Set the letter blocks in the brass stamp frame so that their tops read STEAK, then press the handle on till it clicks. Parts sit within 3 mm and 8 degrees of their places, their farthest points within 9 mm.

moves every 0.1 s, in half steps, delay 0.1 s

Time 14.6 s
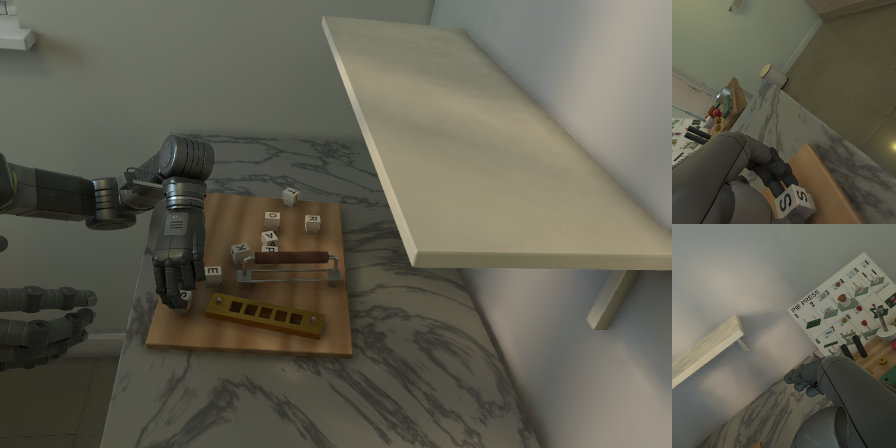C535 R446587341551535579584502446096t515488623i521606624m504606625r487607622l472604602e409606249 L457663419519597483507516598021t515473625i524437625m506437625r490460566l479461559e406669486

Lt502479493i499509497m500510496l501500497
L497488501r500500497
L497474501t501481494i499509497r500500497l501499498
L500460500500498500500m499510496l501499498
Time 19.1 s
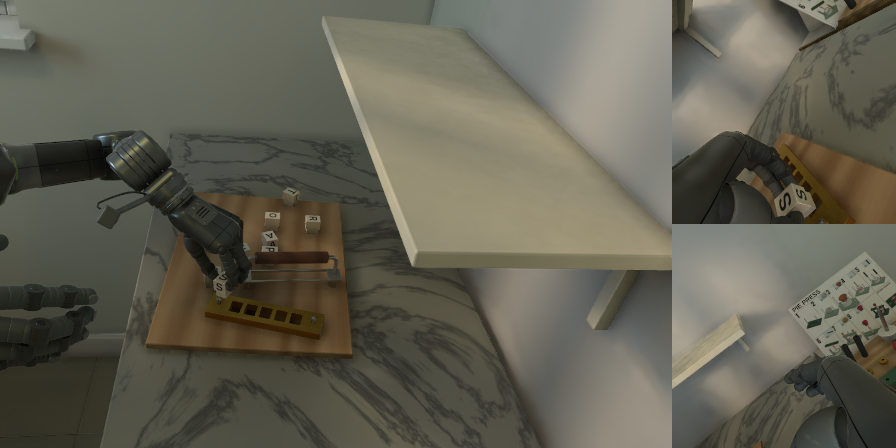C535 R446587342550535579584501446096t515488623i521606624m504606625r487607622l472604602e410606249 L474653421526597504413521543017t516470624i524437625m506438625r490457556l478458551e411644495

Le487444518
Le488446514
Le489452512
Le490450508
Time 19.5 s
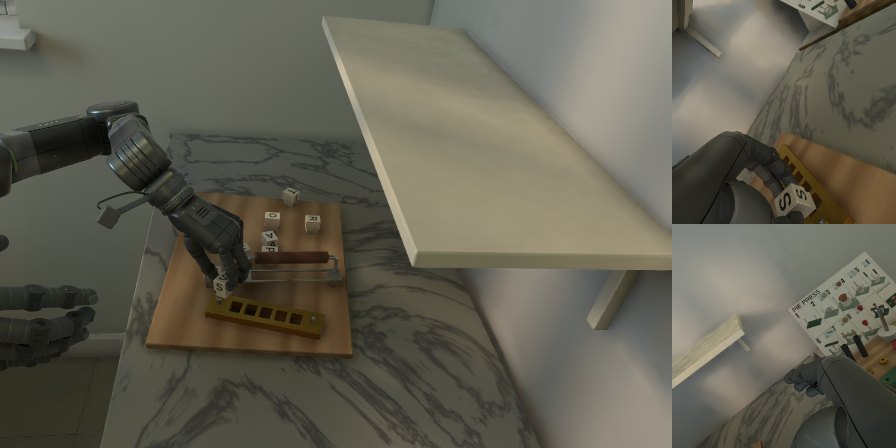C535 R446587342550535579584502446096t515488623i521606624m504606625r487607622l472604602e410607249 L474653421526597504412521543017t516470624i524437625m506438625r490457556l478458551e408632499

Le489448505
Le491450503
Le492456502
Le492458502
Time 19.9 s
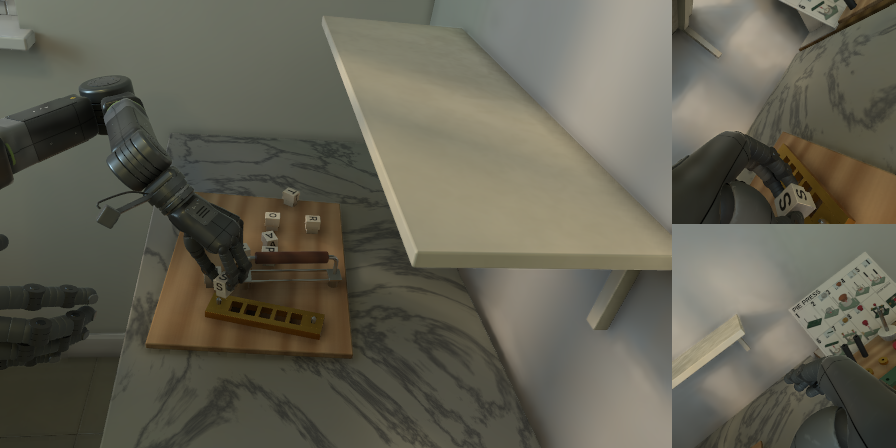C535 R446587342550535579584501446096t515488623i521606624m504606625r487607622l472604602e410606249 L474653421526597504413521543017t516470624i524437625m506438625r490457556l478458551e406621501

Le493464500
hold
Lt501480493i499508498m499509497
hold
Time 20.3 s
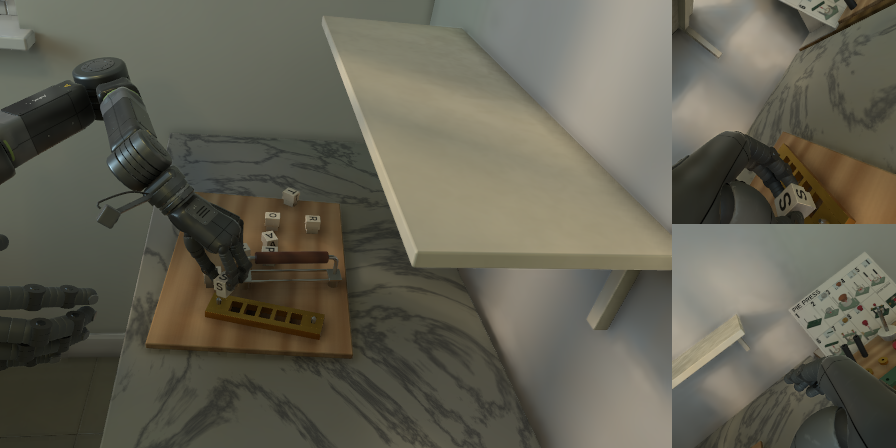C535 R446587342550534579584501446096t515488623i521606624m504606625r487607622l472604602e410606249 L474653421526597504413522543017t516470624i524437625m506438625r490457556l478458551e405614501

hold
L500500500500498500500
L503504499500492500500
L508506498500484500500
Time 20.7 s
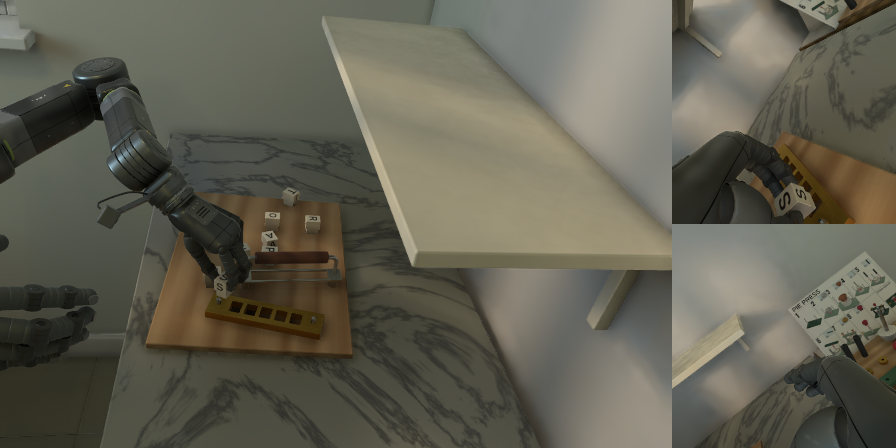C535 R446587342550535579584502446096t515488623i521606624m504606625r487607622l472604602e410607249 L474653421525597504412521543017t515469624i524436625m505437626r490457556l478458551e405614501

L512508496501474503500
L516508494501470503500
L516508494499472502500
L511508498500480500500
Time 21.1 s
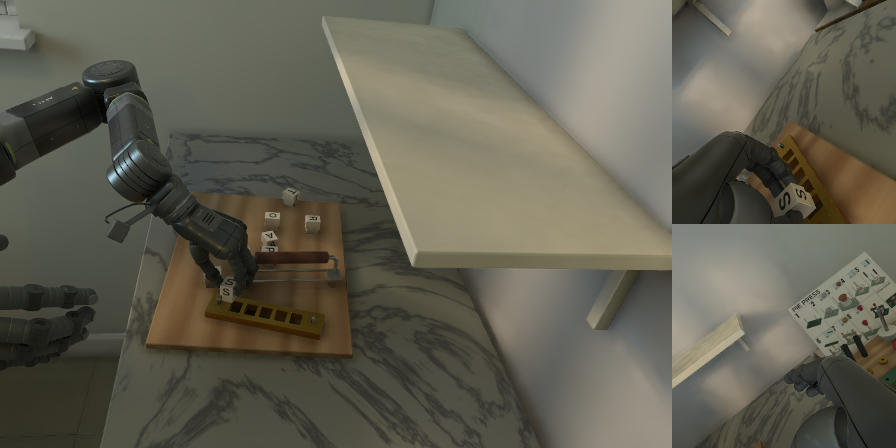C535 R446587342550535579584502446096t515488623i521606624m504606625r487607622l472604602e410607249 L476655420523597508406520528017t515469624i524436625m505437626r490457556l478458551e411614497

L504506501500488500500
hold
hold
hold
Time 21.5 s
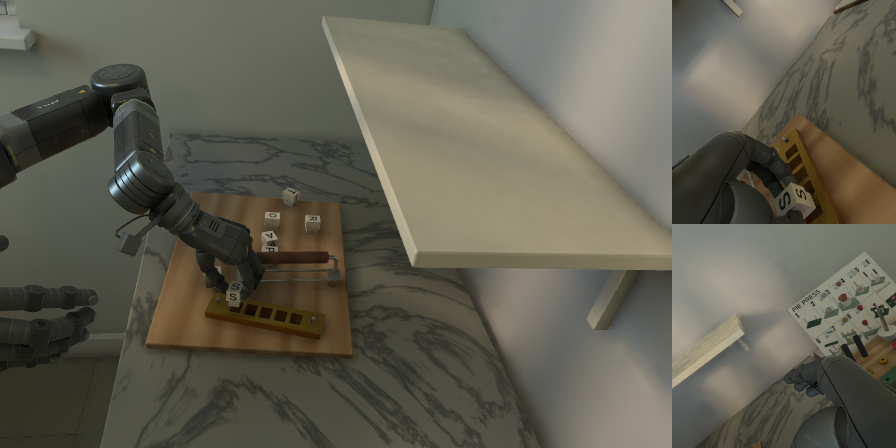C535 R446587341550535579584502446096t515488623i521606624m504606625r487607622l472604602e410607249 L478657420522597510404520518017t515469624i524436625m505437626r490457556l478458551e415614494

L498500499
L499504497
L498508499
L498508499
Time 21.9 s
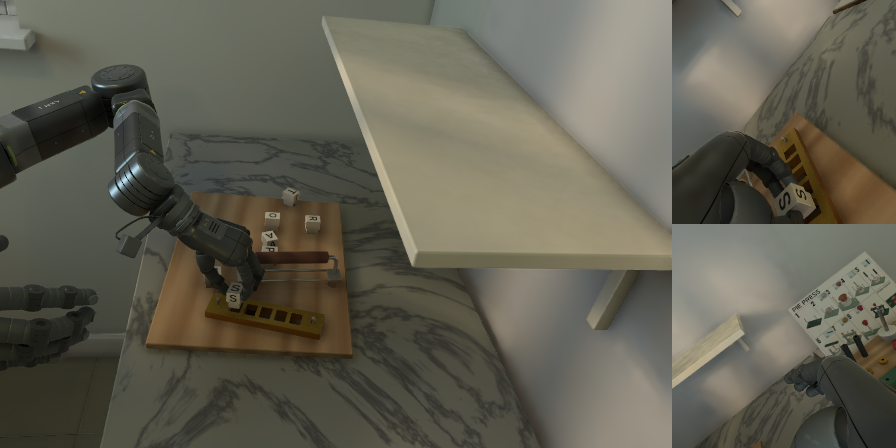C535 R446587342550535579584502446096t515488623i521606624m504606625r487607622l472604602e410607249 L478658420522597510404520518017t515469624i524436625m505437626r490457556l478458551e415614494

L497506501
L496502502
L495500504
L495500504
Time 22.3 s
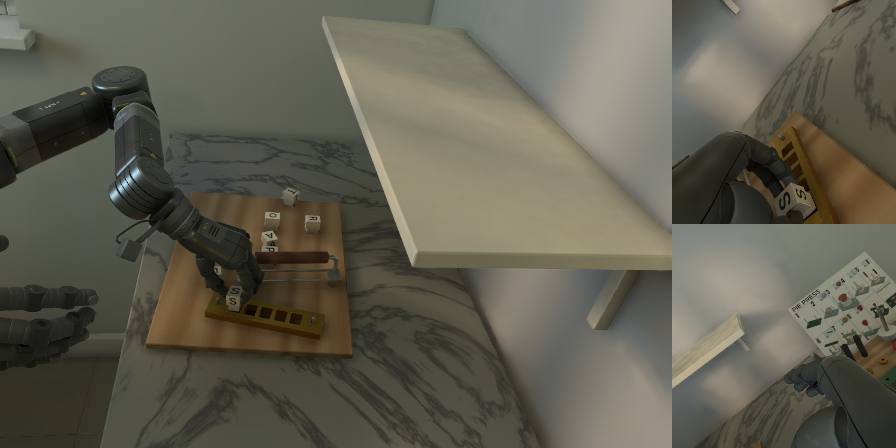C535 R446587341550535579584502446096t515488623i521606624m504606625r487607622l472604602e410607249 L478659420522597510404520518017t515469624i524436625m505437626r490457556l478458551e415615494

L496500502502500501500
L499502502505500503500
L501506498508500506500
L501510496510500507500e519488484
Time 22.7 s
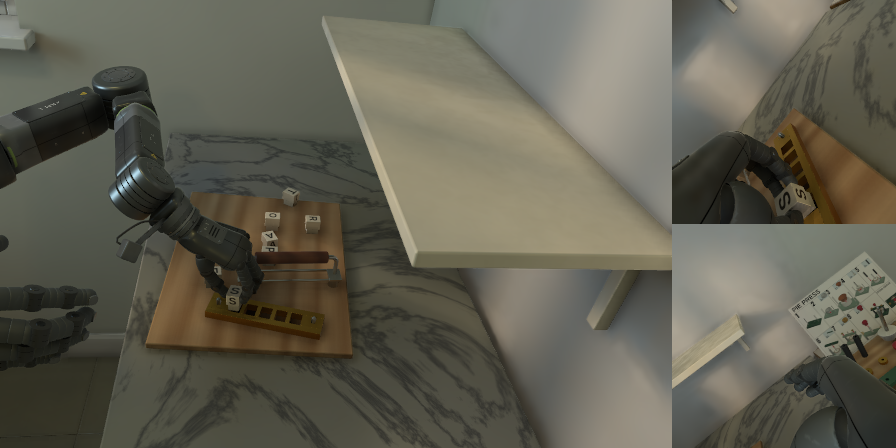C535 R446587341550535579584502446096t515488623i521606624m504606625r487607622l472604602e410607249 L478660421520597512403518519017t515469624i524436625m505437626r490457556l478458551e415615494

L501510496510500507500t501482494i499510497m500510496
L501508496508500506500
L499504497507500505500
L498502499
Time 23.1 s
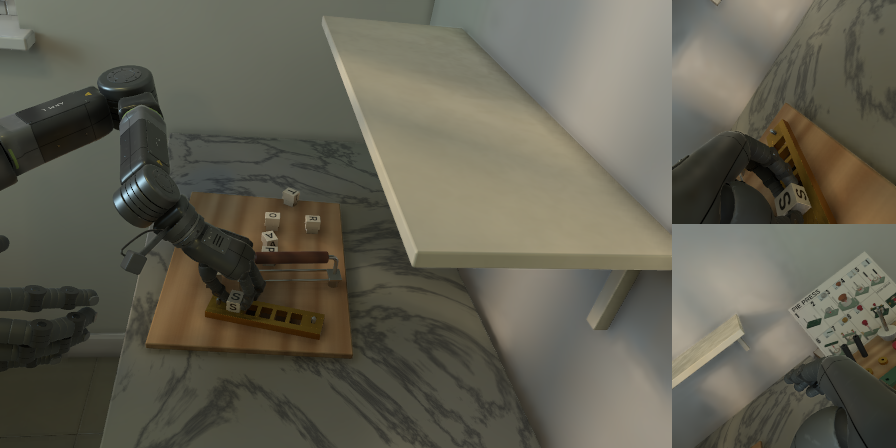C535 R446587341550535579584502446096t515488623i521606624m504606625r487607622l472604602e410607249 L479662420516597518403512520017t515469624i524437625m506437626r490457556l478458551e419613491

hold
hold
Lt500491497i499505498m500505498
Lt499500500i500501500m500501500
Lt500501500i500499500m500499500
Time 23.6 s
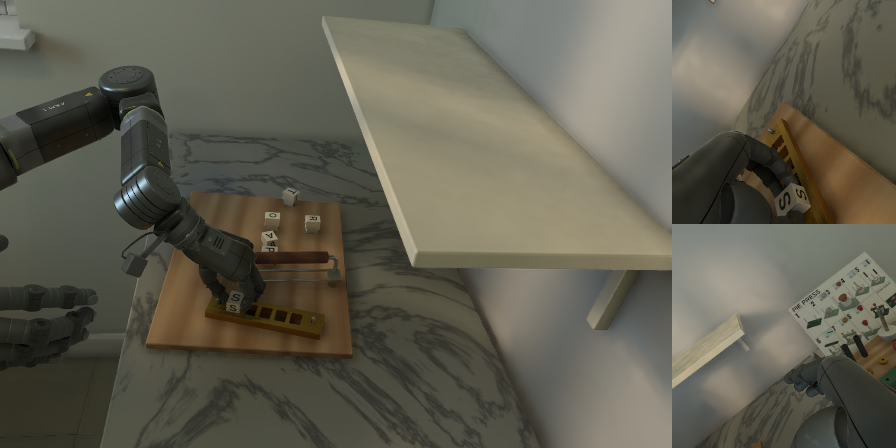C535 R446587342550535579584502446096t515488623i521606624m504606625r487607622l472604602e410607249 L479663420515597519403511520018t515470624i524437625m506437626r490457556l478458551e420613490

Lt500501500i500498500m500498500
Lt500502500i500498500m500498500
Lt500503500i500497500m500497500
Lt500504500i500497500m500497500
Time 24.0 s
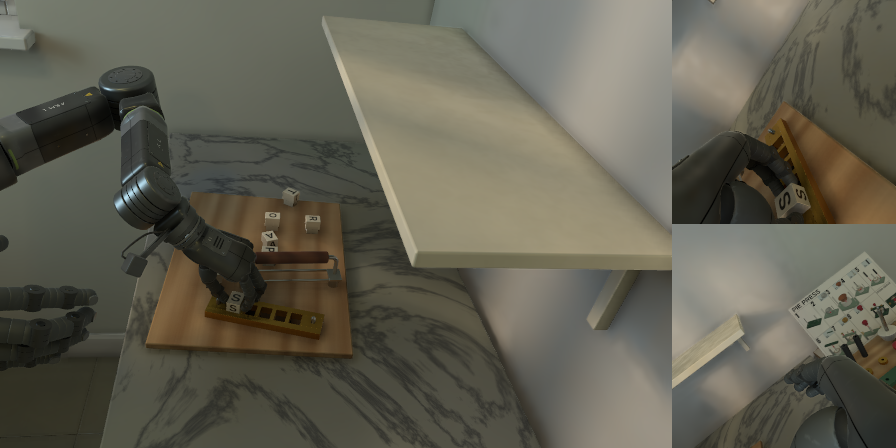C535 R446587341550535579584502446096t515488623i521606624m504606625r487607622l472604602e410607249 L479663420515597519403511520022t515471624i524434625m506435626r490457556l478458551e420613490

Lt500505500
hold
Lt501505501
L498498499
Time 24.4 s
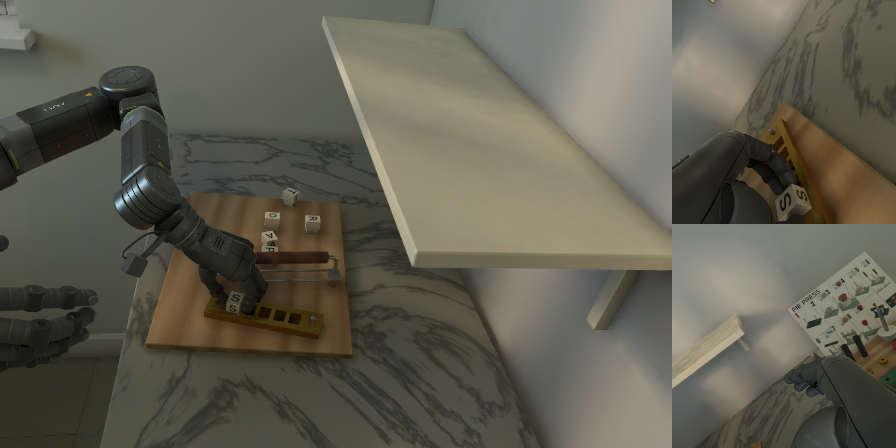C535 R446587341550535579584502446096t515488623i521606624m504606625r487607622l472604602e410607249 L479663420515597519403511520027t515473623i524431625m506432626r490457556l478458551e420613490

L500498500t501505501
hold
hold
L497492501t500503500
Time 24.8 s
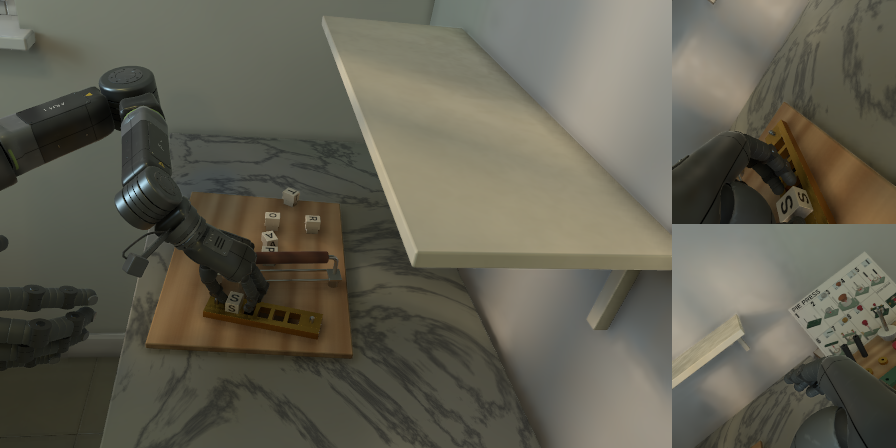C535 R446587341550535579584502446096t515488623i521606624m504606625r487607622l472604602e410607249 L479663420515597519403511520029t516475624i524431625m506432626r490457556l478458551e420613490

L496482502500502500500
L494468505500510500500
L490458510499520502500t500498500m500499500r500501502l500501502
L487462515501530503500r500501504
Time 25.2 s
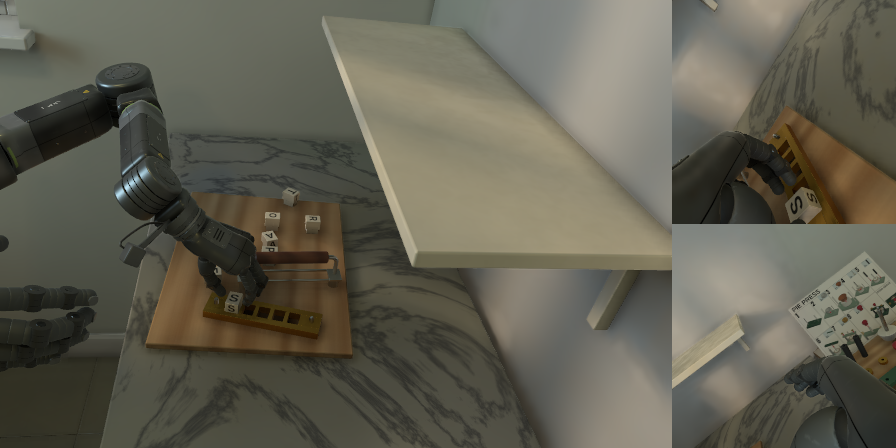C535 R446587341550534579584502446096t515488623i521606624m504606625r487607622l472604602e410607249 L478658420516597518404511525031t516478624i524431625m506432626r490457556l478458551e418612491

L485478519503536502500m500500499r500503505l501502505
L484488520503538502500t499499500r500501506l501501504
L482496522503540502500l500500503e450504533
L482500522502540501500t499501500i499498500m500498500r500499503l500500502e455510527
